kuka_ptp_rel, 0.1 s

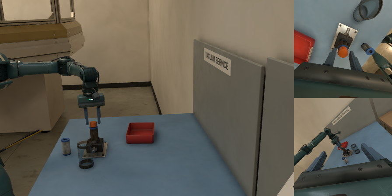R joints 11 17 -11 141 -124 61 11, 399 -40 284, 56 83 -8, 74 -54 -40, 110. L joints 87 55 -86 84 88 -91 164, 516 343 141, 0 0 -100, -71 -71 0, 39. Torso joints 398. Base. Camera 1398 -575 596, -52 81 -27, 84 54 -3

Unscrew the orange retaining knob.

L: PTP_REL {A1 -0.32, A2 -0.02, A3 0.43, A4 -0.02, A5 -0.20, A6 -0.19, A7 -11.32}
